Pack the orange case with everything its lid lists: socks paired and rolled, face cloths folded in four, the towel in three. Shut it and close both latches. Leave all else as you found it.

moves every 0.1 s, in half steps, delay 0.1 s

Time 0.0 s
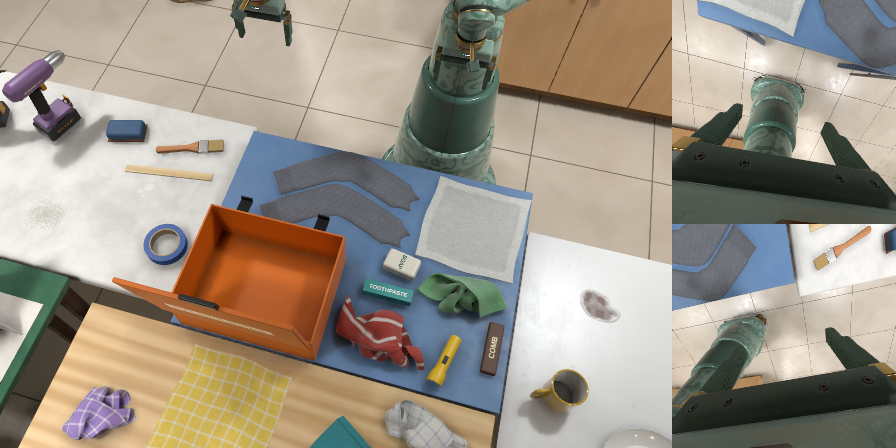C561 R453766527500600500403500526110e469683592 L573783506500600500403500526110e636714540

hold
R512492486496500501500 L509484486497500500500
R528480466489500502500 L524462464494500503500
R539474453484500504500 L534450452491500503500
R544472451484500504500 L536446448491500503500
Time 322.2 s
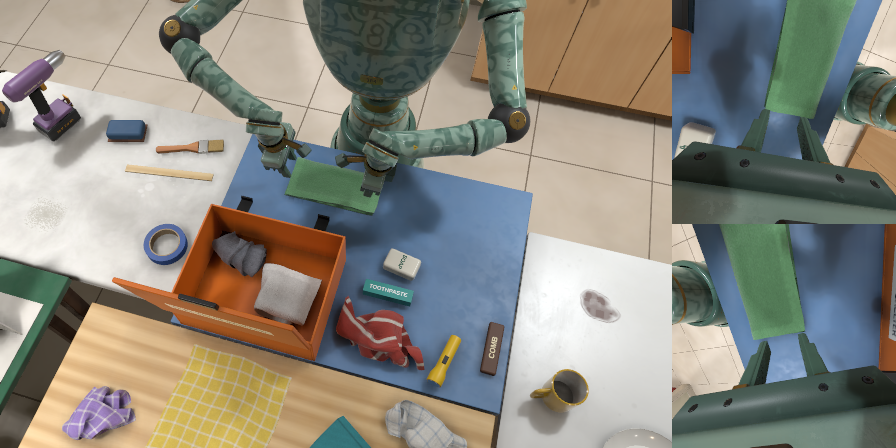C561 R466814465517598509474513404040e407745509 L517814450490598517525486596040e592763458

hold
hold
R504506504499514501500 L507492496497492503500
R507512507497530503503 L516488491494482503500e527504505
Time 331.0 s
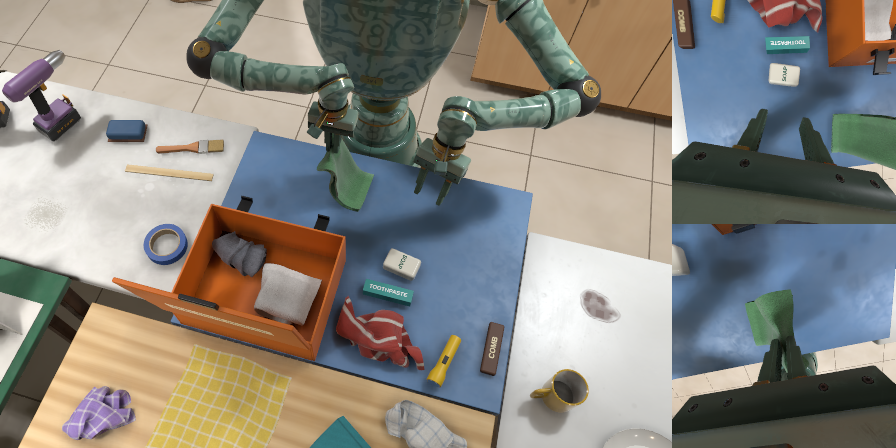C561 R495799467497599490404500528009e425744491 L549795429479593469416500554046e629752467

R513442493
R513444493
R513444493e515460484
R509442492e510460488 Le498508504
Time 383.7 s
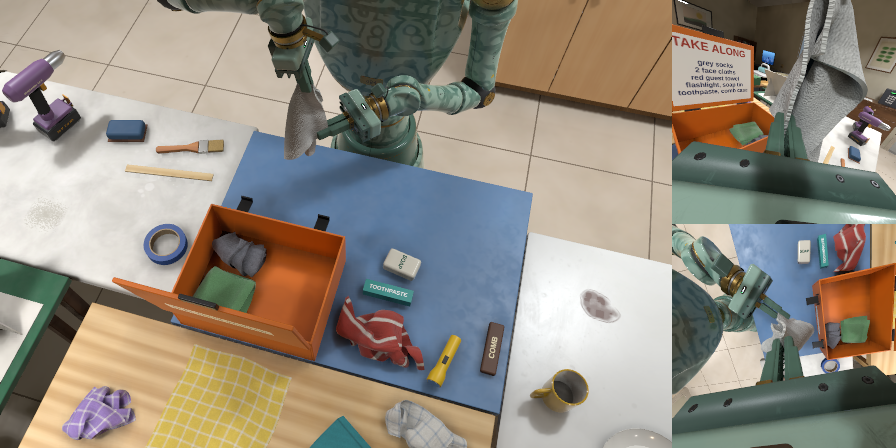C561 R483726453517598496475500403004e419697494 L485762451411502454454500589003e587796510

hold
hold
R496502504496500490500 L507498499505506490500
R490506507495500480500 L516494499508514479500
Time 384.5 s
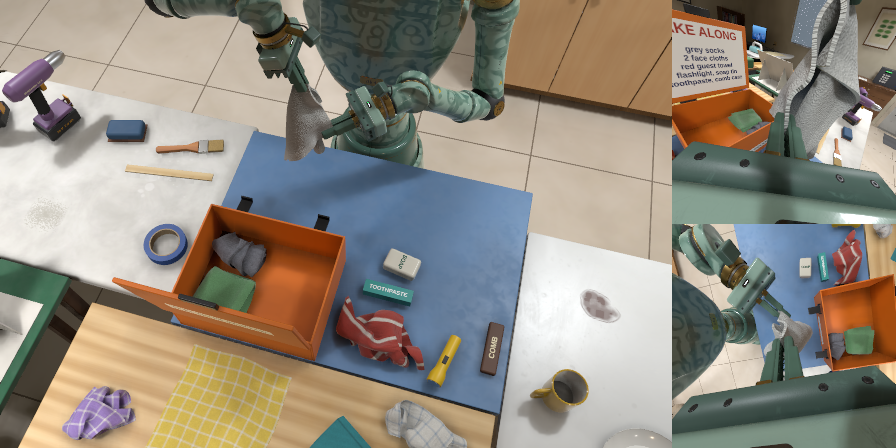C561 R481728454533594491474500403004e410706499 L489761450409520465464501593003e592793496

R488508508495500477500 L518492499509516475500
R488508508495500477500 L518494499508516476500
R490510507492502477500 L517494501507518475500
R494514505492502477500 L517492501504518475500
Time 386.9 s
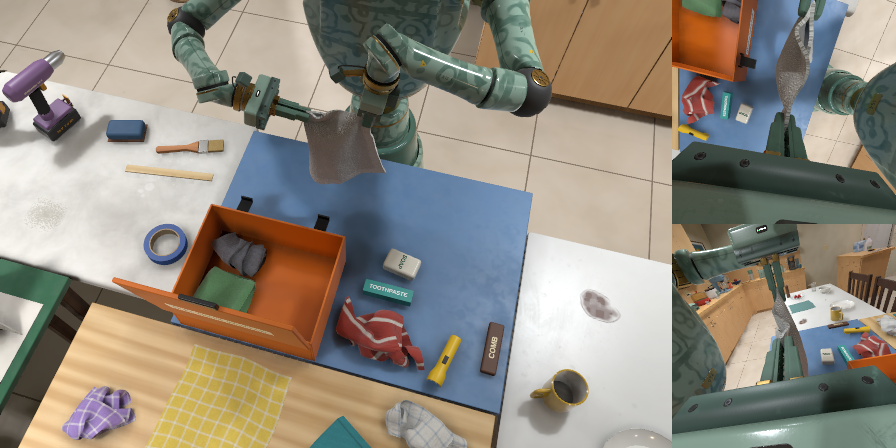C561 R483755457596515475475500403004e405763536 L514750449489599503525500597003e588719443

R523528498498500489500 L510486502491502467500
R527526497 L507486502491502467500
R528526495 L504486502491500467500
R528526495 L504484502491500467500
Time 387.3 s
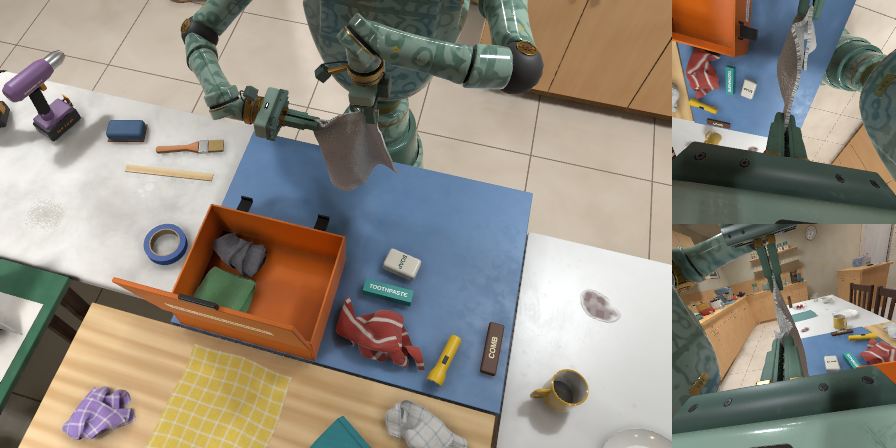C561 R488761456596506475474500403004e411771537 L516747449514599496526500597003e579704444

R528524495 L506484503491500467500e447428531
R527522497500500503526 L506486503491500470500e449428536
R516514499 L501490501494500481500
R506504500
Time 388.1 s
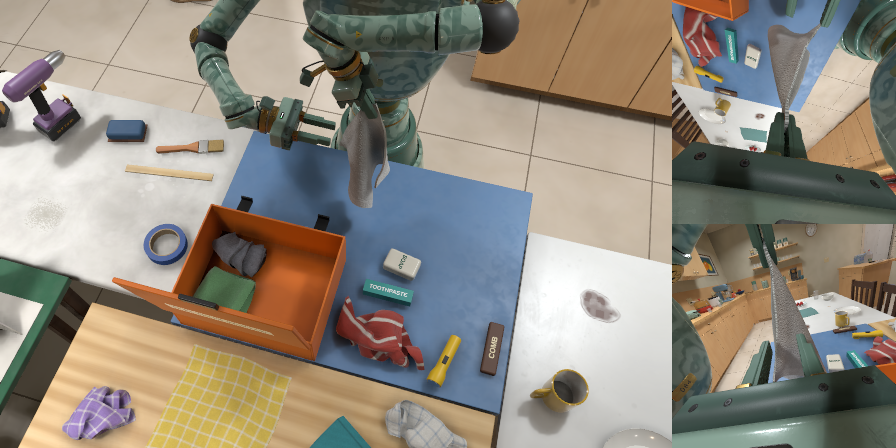C561 R494768455596507475475500403035e415775535 L517744449541591489525500597003e566687452

R443540518
R443542518500500500505 L499498501500502500500
R446542515
R450538514
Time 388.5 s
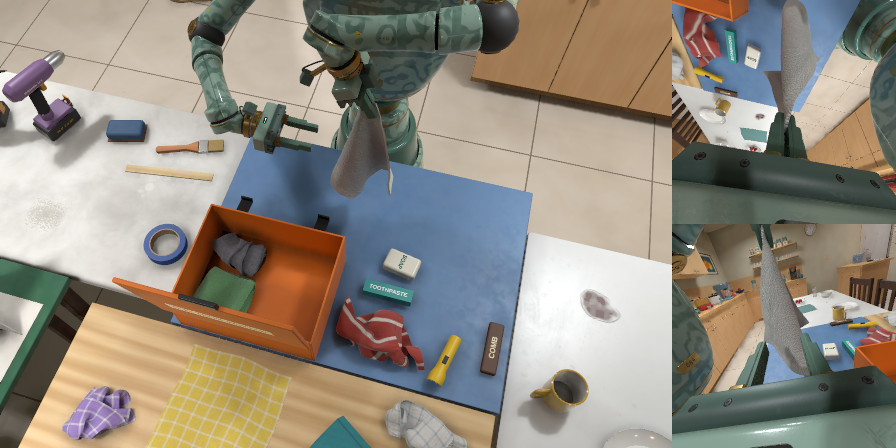C561 R483777458596507475474500403045e413775543 L517744449541591489526500597003e566687452

R468522510
hold
R500500500
hold
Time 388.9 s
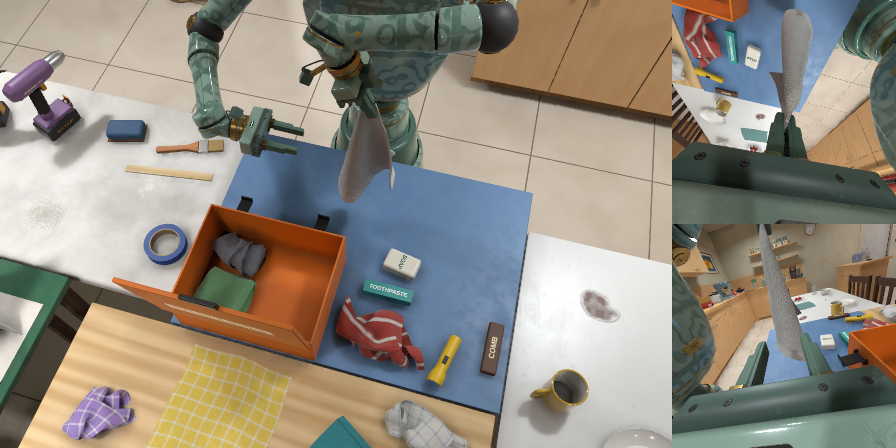C561 R475782460596507475474500403045e412774546 L517744449541591489526500597003e566687452

hold
hold
hold
hold
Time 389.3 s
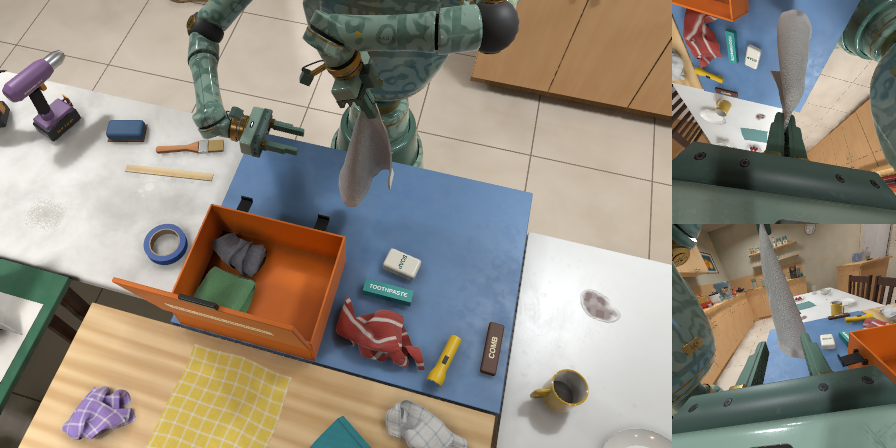C561 R475782460596507475475500403045e412774546 L517744449541591489526500597003e566687452

hold
hold
hold
hold
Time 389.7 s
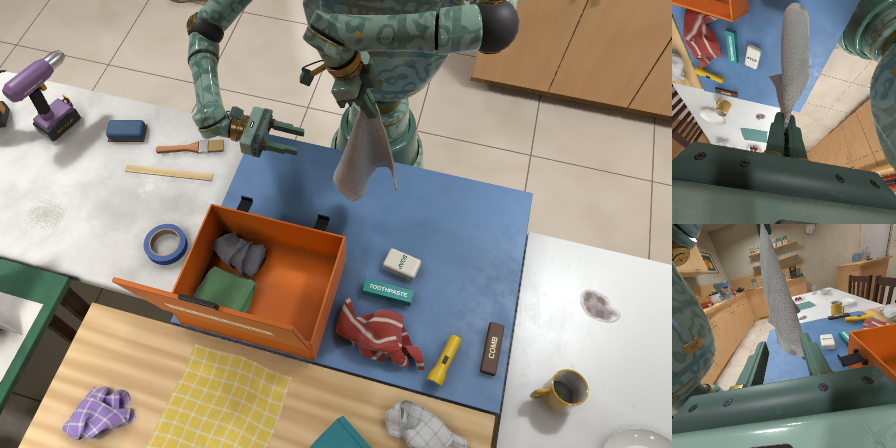C561 R475782460596507475475500403045e412774546 L517744449541591489526500597003e566687452

hold
hold
hold
hold
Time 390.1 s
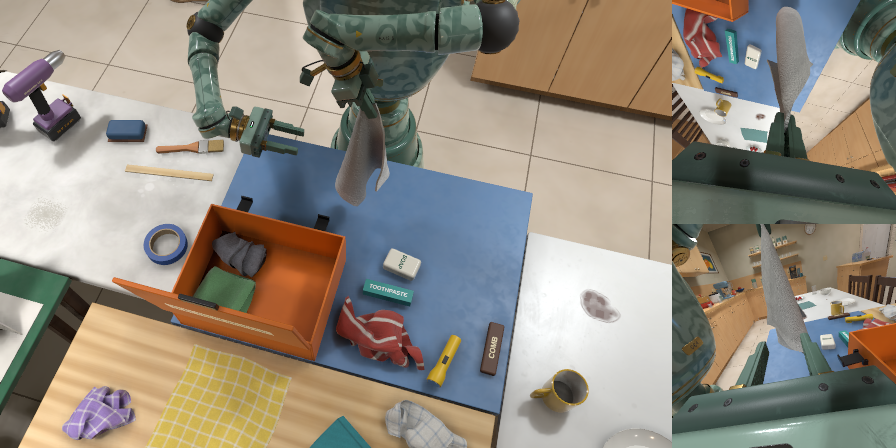C561 R475782460596507475475500403045e412774546 L517744449541591489526500597003e566687452

hold
hold
hold
hold
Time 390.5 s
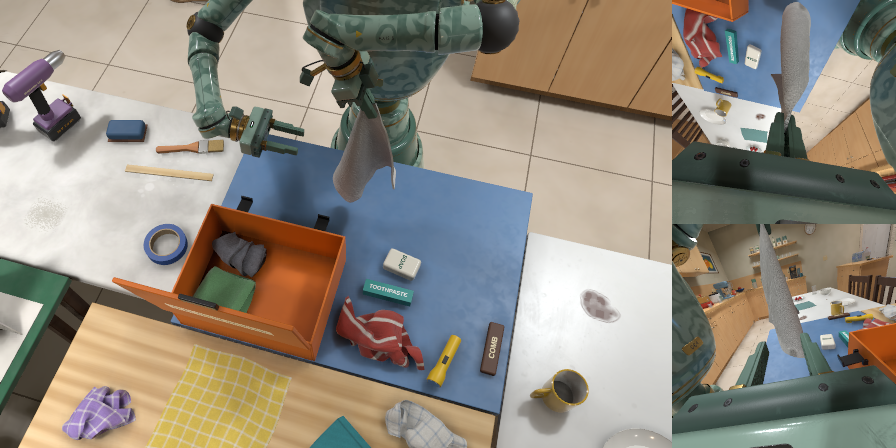C561 R475782460596507475475500403045e412774546 L517744449541591489526500597003e566687452

hold
hold
hold
hold
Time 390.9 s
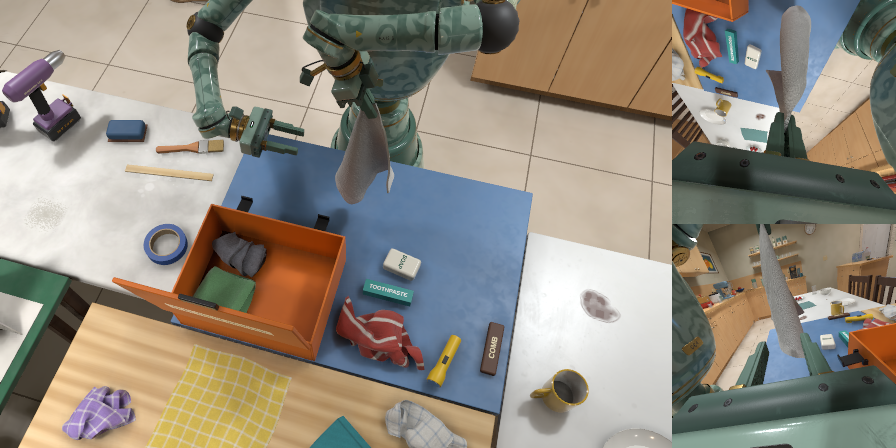C561 R475782460596507475475500403045e412774546 L517744449541591489526500597003e566687452

hold
hold
hold
hold
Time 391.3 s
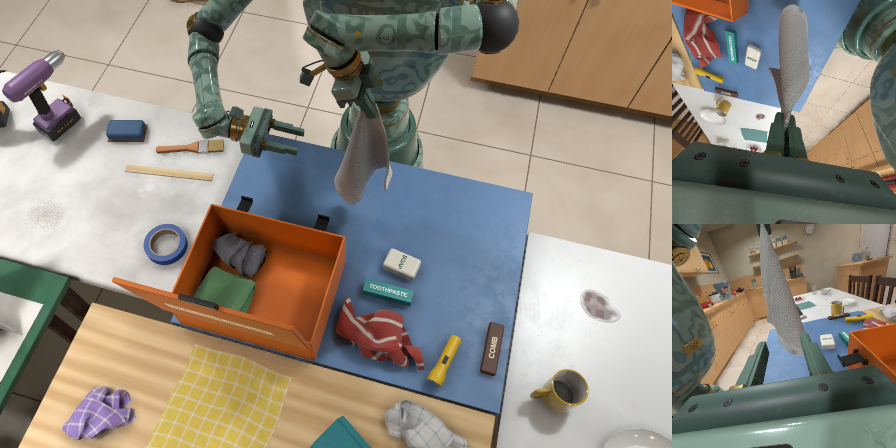C561 R475782460596507475475500403045e412774546 L517744449541591489526500597003e566687452

hold
hold
hold
hold
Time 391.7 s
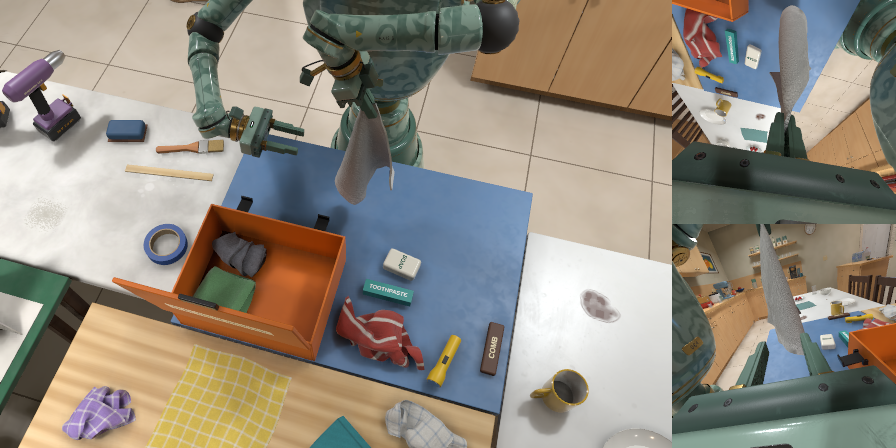C561 R475782460596507475475500403045e412774546 L517744449541591489526500597003e566687452

hold
hold
hold
hold
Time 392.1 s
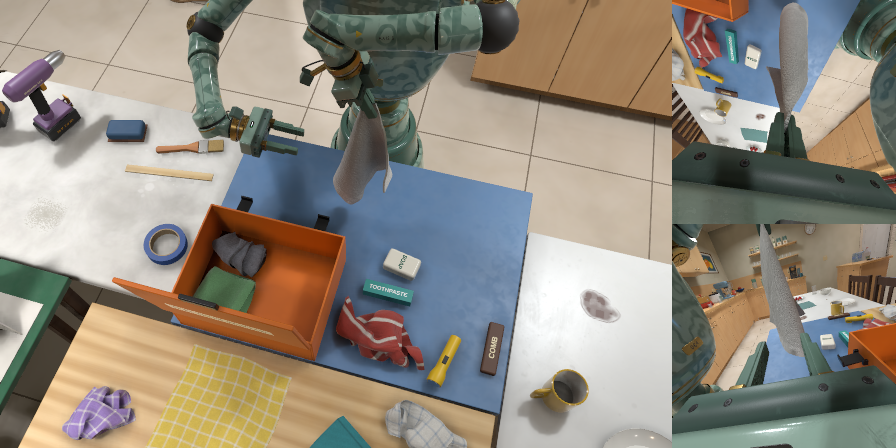C561 R475782460596507475475500403045e412774546 L517744449541591489526500597003e566687452

hold
hold
hold
hold
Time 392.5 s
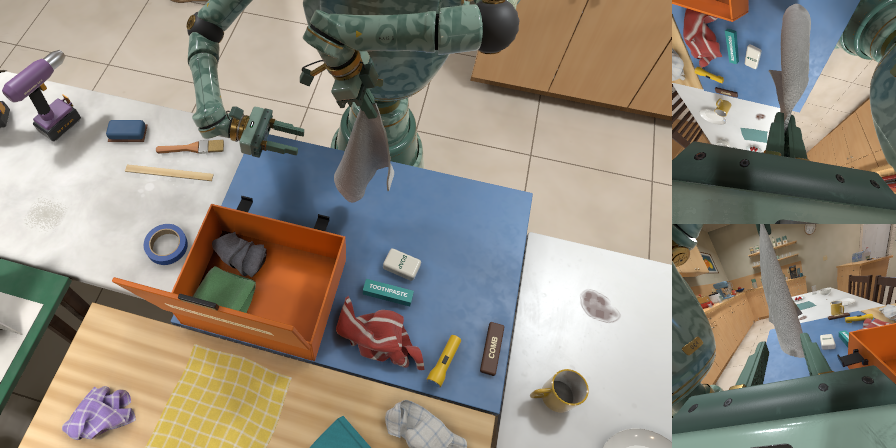C561 R475782460596507475475500403045e412774546 L517744449541591489526500597003e566687452

hold
hold
hold
hold
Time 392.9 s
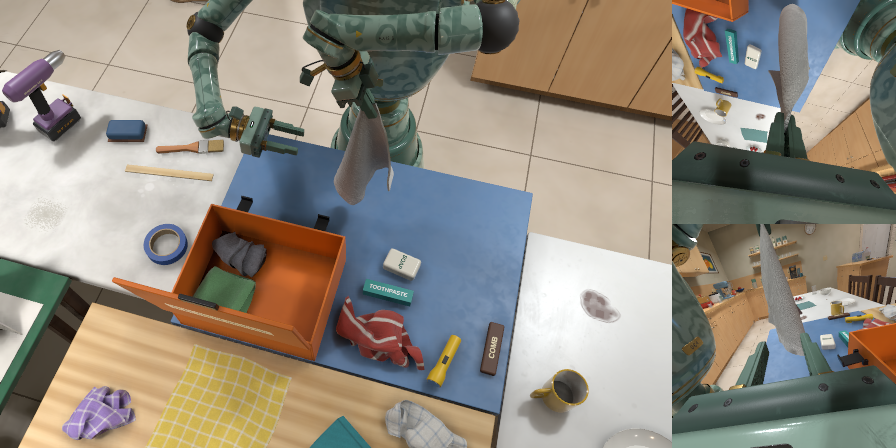C561 R475782460596507475475500403045e412774546 L517744449541591489526500597003e566687452

hold
hold
hold
hold
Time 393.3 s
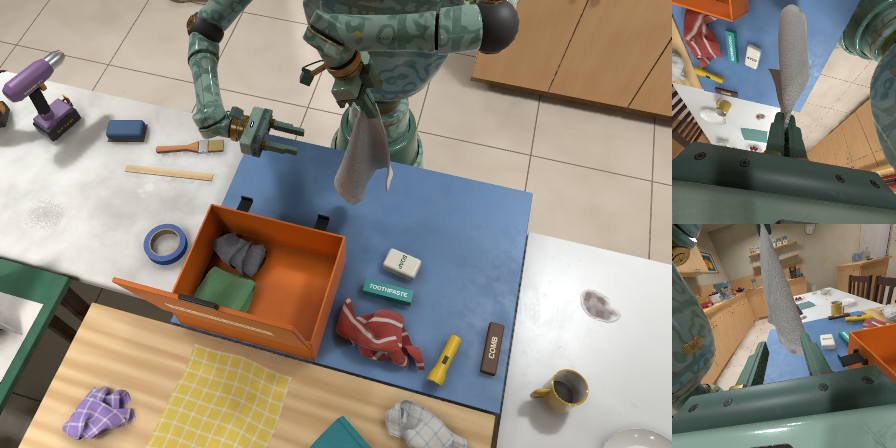C561 R475782460596507475475500403045e412774546 L517744449541591489526500597003e566687452

hold
hold
hold
hold
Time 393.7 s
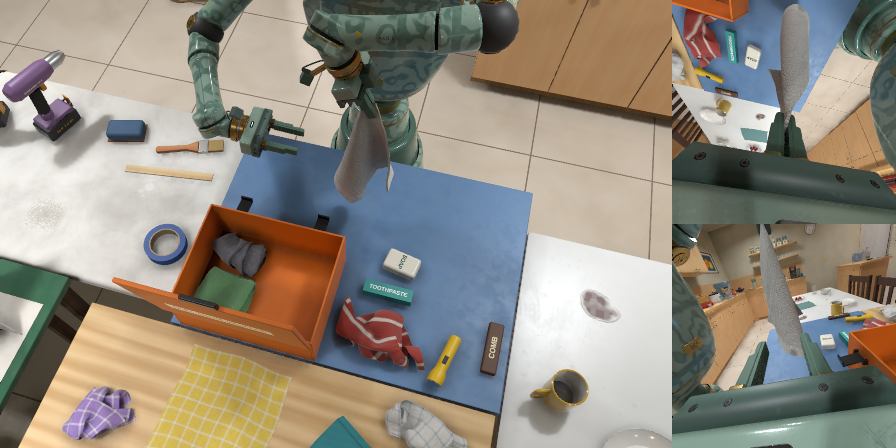C561 R475782460596507475475500403045e412774546 L517744449541591489526500597003e566687452

hold
hold
hold
hold
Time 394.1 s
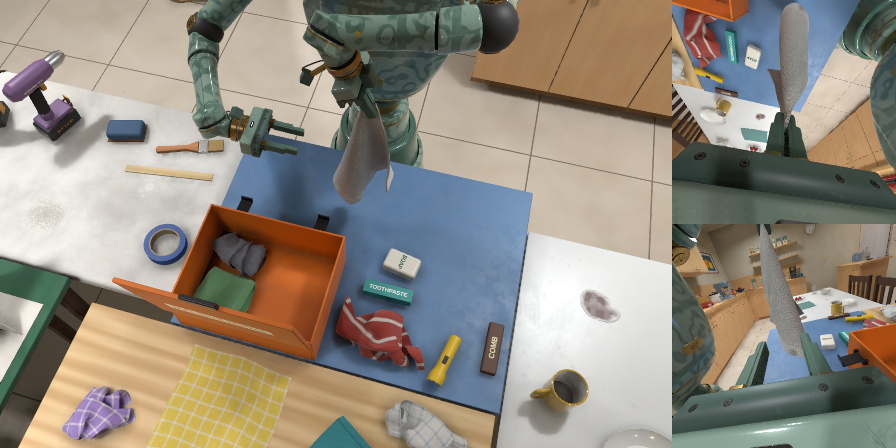C561 R475782460596507475475500403045e412774546 L517744449541591489526500597003e566687452

hold
hold
hold
hold
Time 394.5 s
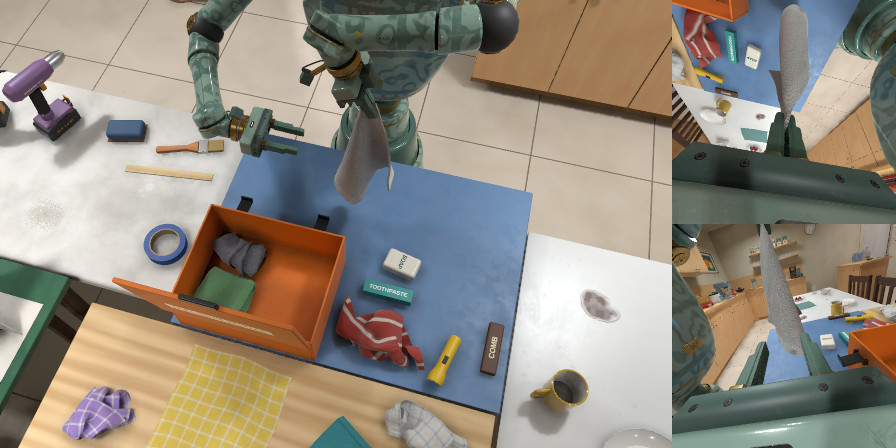C561 R475782460596507475475500403045e412774546 L517744449541591489526500597003e566687452

hold
hold
hold
hold
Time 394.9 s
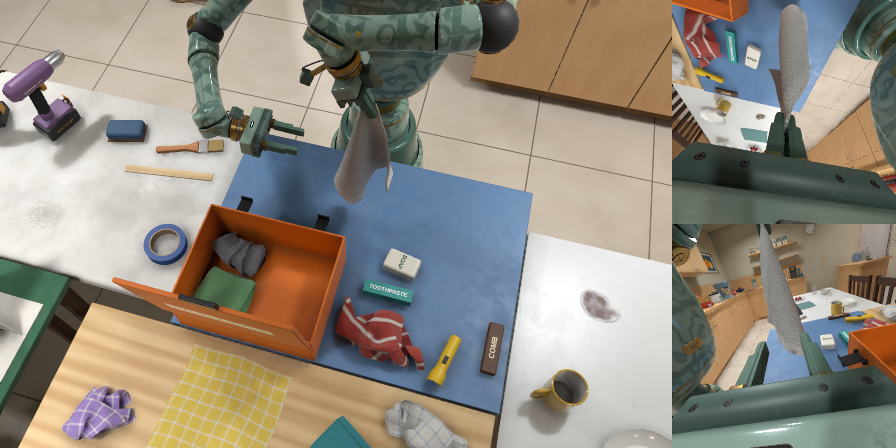C561 R475782460596507475475500403045e412774546 L517744449541591489526500597003e566687452

hold
hold
hold
hold
hold
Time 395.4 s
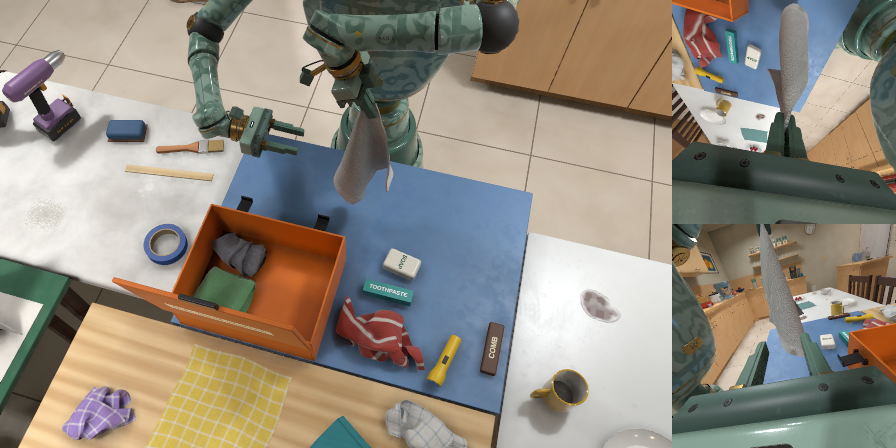C561 R475782460596507475475500403045e412774546 L517744449541591489526500597003e566687452

hold
hold
hold
R503500500500504500497 L501500501498488504500
R501500499499506499496 L501502501494476508500
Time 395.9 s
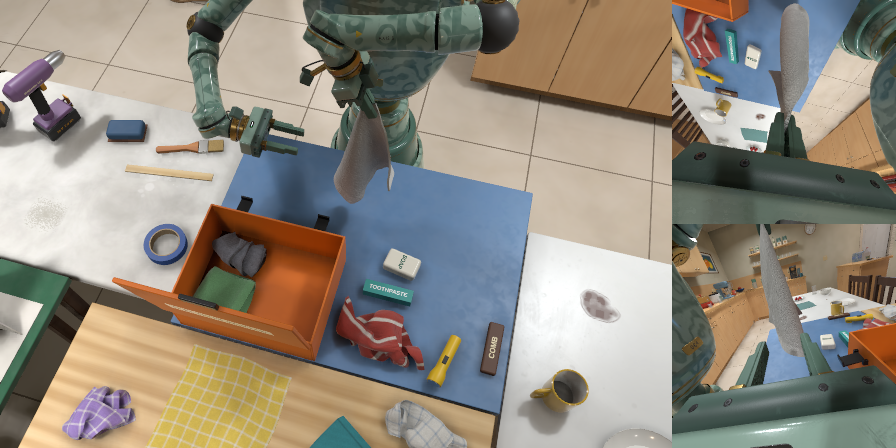C561 R475782460596507475475500403045e412774546 L517744449541591489526500597003e566687452

R503500500499506499500 L501502501493472510500
R503500500500504500500 L499502501493472510500
R501500499500504500500 L499502501491472511500
R501500499500506500497 L499502501491472511500
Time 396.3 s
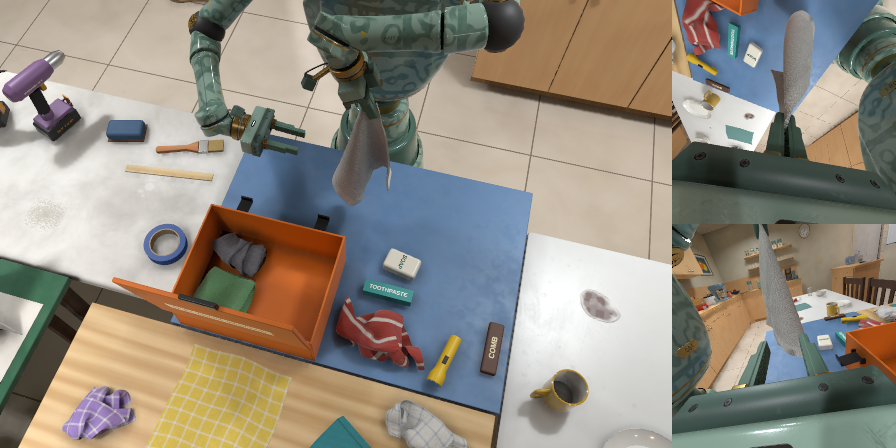C561 R476782460595507471471500404041e413775548 L517744449537593492506506600003e569686452

R503500500500506500500 L501500501494472511500
R501500501500506500500 L501500501494472511500
R501500499500506500500 L500502500493472510500e513502496
R501500499500506500500 L499502501493472510500
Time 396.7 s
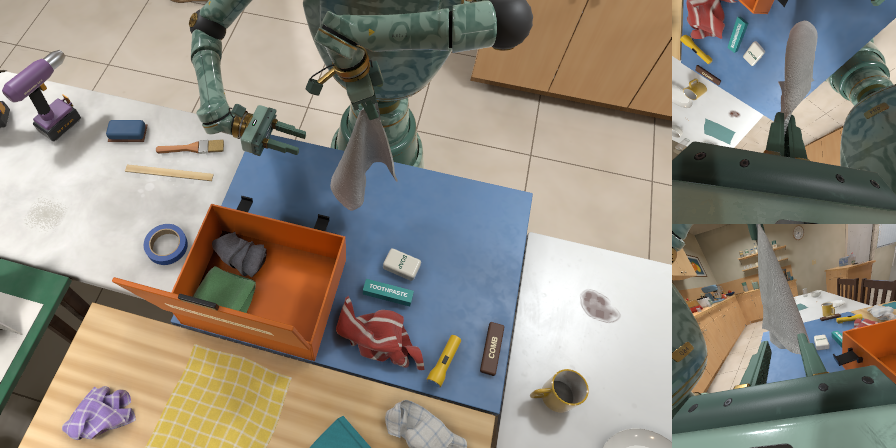C561 R476782459594507466466500406038e413776550 L517745449530595494484511598003e572684452

R503502500499506499500 L499502501494472511500
R506502500499506499497 L499502501495472510500
R506500497500506500500 L500500503495474510500
R504502499500506500500 L500500500495474510500
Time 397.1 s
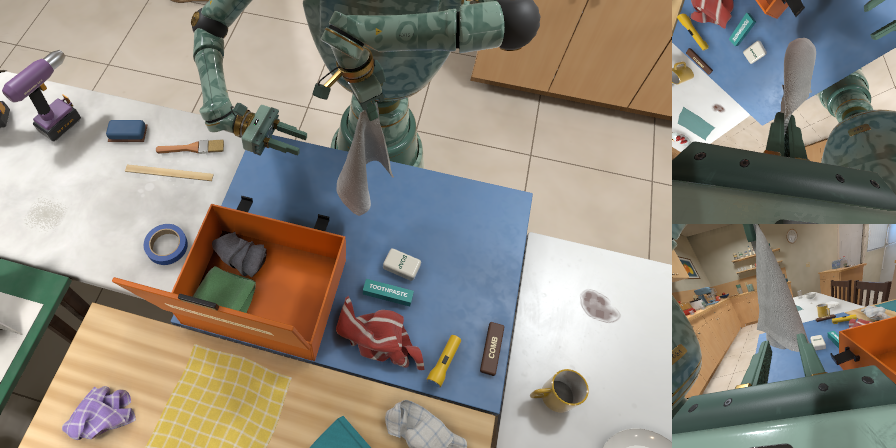C561 R477783459592506462462500408035e414776551 L516746449524597495463514592003e575684451

R506502500 L500502500495472510500
R506502500500504500500 L500502500495472510500
R504502499500506500500 L500500500494474511500
R504502499500506500500 L499500501494474511500
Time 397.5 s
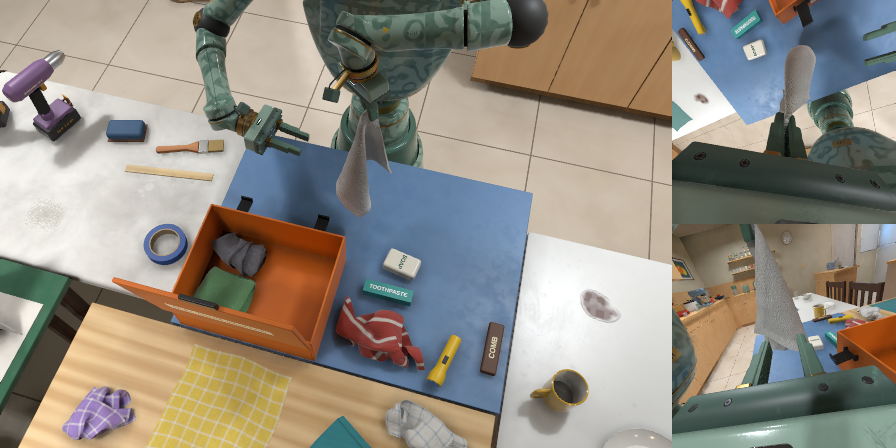C561 R478783459591506459459500409035e415777553 L516746449518598496443514581003e578683451

R506502500500506500500 L499502501495472510500
R506502500499506499500 L500502500497472508500
R507504499499506499500 L500500500498470510500
R510504499500506500500 L500502503500466508500
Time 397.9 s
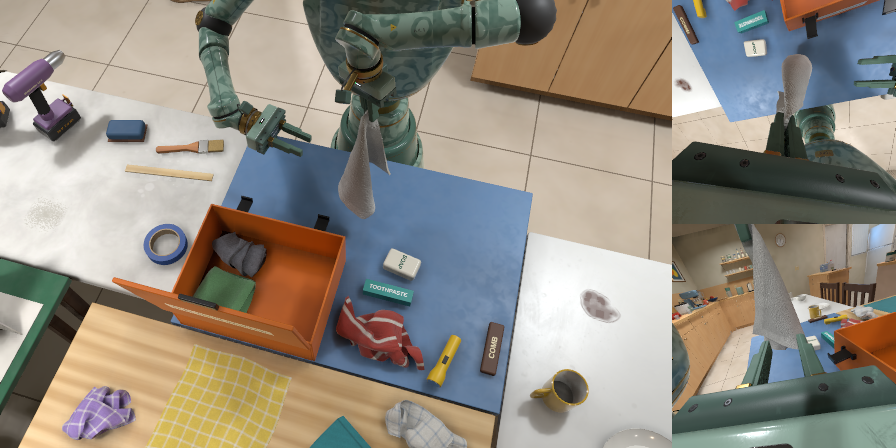C561 R479784458589505454454500411035e416778555 L516747449511599495427512567003e581682452

R510504499500508500500 L500502503503466509500
R510506499500508500500 L499502501503466509500
R510506499500506500500 L500502500503466509500
R511506500500506500500 L500502500503466509500
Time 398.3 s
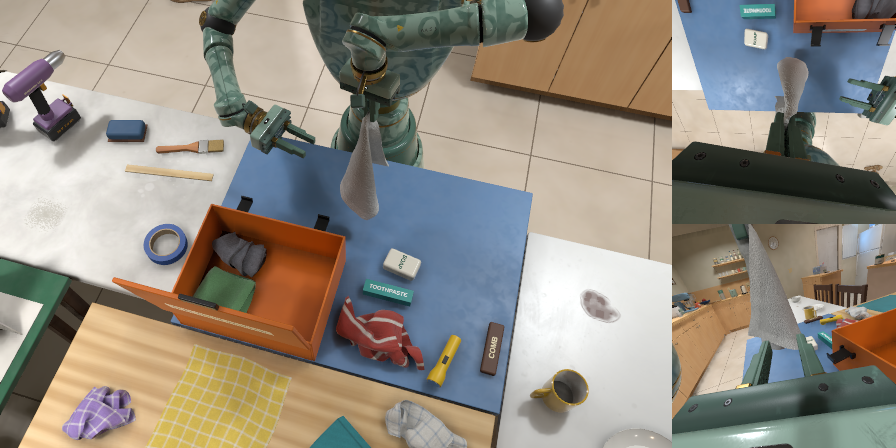C561 R481785458586505450449500414035e418780557 L515747449506600498411506546003e584681452

R510504499499508499500 L499500501503466509500
R510504499499508499500 L499500501503466509500
R513506499500508500500 L500502503503466509500
R514508501500506500500 L500502503502466511500
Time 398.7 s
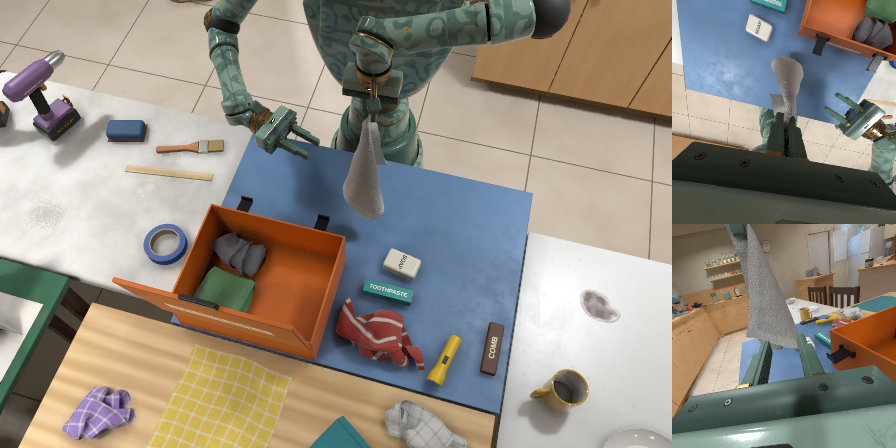C561 R483786458583504445445500417035e421781558 L515748449499600500402499521003e587680453

R514508501500506500500 L500502500502466511500
R516508499500508500500 L500502500503466509500
R514508498500508500500 L499502501503466509500
R513508499500506500500 L499502501503466509500e515500502
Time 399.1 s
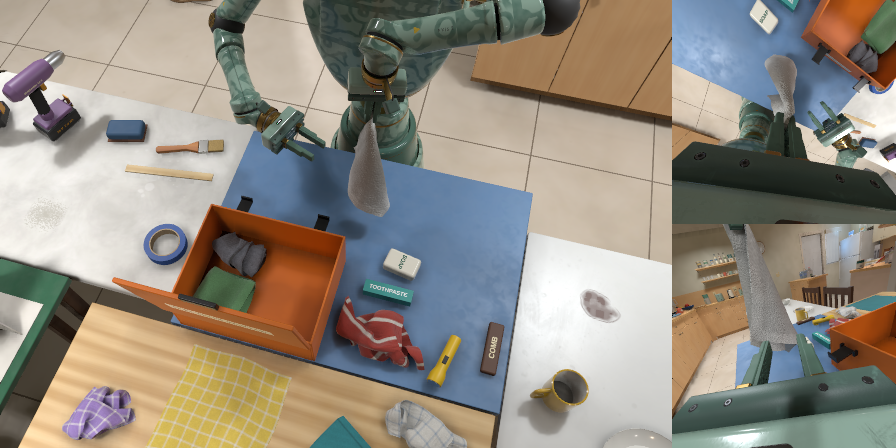C561 R486788457580504440440500420035e424783560 L515748449492600501400492495003e590679454

R514508501500506500500 L500500500503466509500
R513506499499508499500 L500500500503470509500
R508502500 L500500500501482504500
hold
